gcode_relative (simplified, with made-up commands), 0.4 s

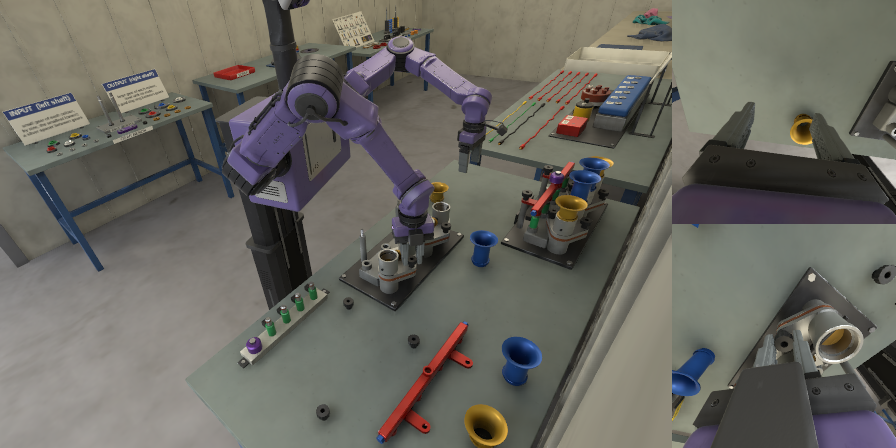R 420 -113 108, 0 0 -100, -86 -50 0, 27. L 468 380 141, 0 0 -100, -27 -96 0, 78. Base. Camera 634 -841 781, -41 70 -59, 89 44 -10

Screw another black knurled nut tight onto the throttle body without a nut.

T1 G91 G1 X0.0 Y0.4 Z0.2 A-0.1 B0.0 C-11.9 S0.0
